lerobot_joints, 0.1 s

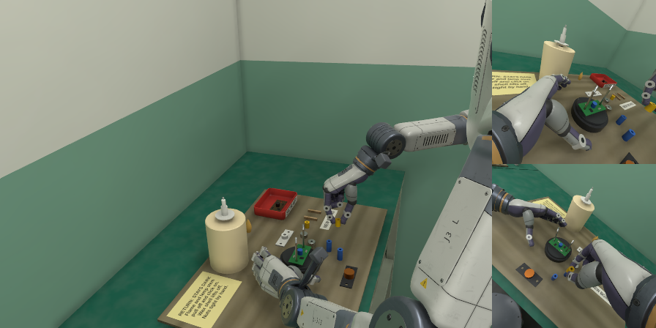R joints -10 36 -30 121 17 -53 31, 373 -135 114, -5 20 -98, 96 27 0, 0, tips 16 37 124, 16 60 125, 7 43 65, -10 41 57, -21 40 52. L joints 16 27 -62 72 2 17 87, 456 -2 49, -1 -87 -50, -97 13 -20, 96, tips 15 24 116, 21 -118 116, 5 -119 118, -12 -119 114, -28 -115 94. Torso joints 868. Base. Camera 181 748 696, 40 -81 -43, -91 -42 -6
{"right_j1.pos": -10.0, "right_j2.pos": 36.5, "right_j3.pos": -30.2, "right_j4.pos": 121.0, "right_j5.pos": 17.2, "right_j6.pos": -53.4, "right_j7.pos": 31.3, "right_grip.pos": 0, "right_thumb_x.pos": 15.5, "right_thumb_y.pos": 37.1, "right_thumb_z.pos": 124.1, "right_index_x.pos": 16.3, "right_index_y.pos": 60.1, "right_index_z.pos": 125.0, "right_middle_x.pos": 6.6, "right_middle_y.pos": 43.5, "right_middle_z.pos": 65.2, "right_ring_x.pos": -9.6, "right_ring_y.pos": 40.8, "right_ring_z.pos": 57.3, "right_little_x.pos": -21.3, "right_little_y.pos": 40.4, "right_little_z.pos": 52.1, "left_j1.pos": 15.9, "left_j2.pos": 27.4, "left_j3.pos": -62.2, "left_j4.pos": 71.9, "left_j5.pos": 2.4, "left_j6.pos": 16.6, "left_j7.pos": 87.3, "left_grip.pos": 100, "left_thumb_x.pos": 14.7, "left_thumb_y.pos": 23.7, "left_thumb_z.pos": 116.0, "left_index_x.pos": 20.7, "left_index_y.pos": -118.1, "left_index_z.pos": 116.4, "left_middle_x.pos": 4.5, "left_middle_y.pos": -119.0, "left_middle_z.pos": 117.9, "left_ring_x.pos": -12.4, "left_ring_y.pos": -118.9, "left_ring_z.pos": 114.5, "left_little_x.pos": -28.4, "left_little_y.pos": -115.4, "left_little_z.pos": 93.9, "t1.pos": 868.2, "forward.pos": 0.0, "left.pos": 0.0, "turn_left.pos": 0.0}

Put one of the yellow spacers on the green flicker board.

{"right_j1.pos": -1.8, "right_j2.pos": 28.8, "right_j3.pos": -33.7, "right_j4.pos": 118.9, "right_j5.pos": 15.1, "right_j6.pos": -61.5, "right_j7.pos": 31.3, "right_grip.pos": 1, "right_thumb_x.pos": 16.4, "right_thumb_y.pos": 47.6, "right_thumb_z.pos": 120.6, "right_index_x.pos": 17.7, "right_index_y.pos": 49.5, "right_index_z.pos": 121.6, "right_middle_x.pos": 6.6, "right_middle_y.pos": 44.5, "right_middle_z.pos": 63.4, "right_ring_x.pos": -10.1, "right_ring_y.pos": 41.3, "right_ring_z.pos": 56.7, "right_little_x.pos": -21.0, "right_little_y.pos": 40.5, "right_little_z.pos": 52.0, "left_j1.pos": 15.9, "left_j2.pos": 27.5, "left_j3.pos": -62.1, "left_j4.pos": 71.9, "left_j5.pos": 2.4, "left_j6.pos": 16.6, "left_j7.pos": 87.3, "left_grip.pos": 100, "left_thumb_x.pos": 14.7, "left_thumb_y.pos": 23.9, "left_thumb_z.pos": 115.9, "left_index_x.pos": 20.6, "left_index_y.pos": -118.2, "left_index_z.pos": 116.3, "left_middle_x.pos": 4.5, "left_middle_y.pos": -119.0, "left_middle_z.pos": 117.9, "left_ring_x.pos": -12.2, "left_ring_y.pos": -119.0, "left_ring_z.pos": 113.7, "left_little_x.pos": -28.3, "left_little_y.pos": -115.5, "left_little_z.pos": 93.9, "t1.pos": 868.2, "forward.pos": 0.0, "left.pos": -0.1, "turn_left.pos": 0.0}
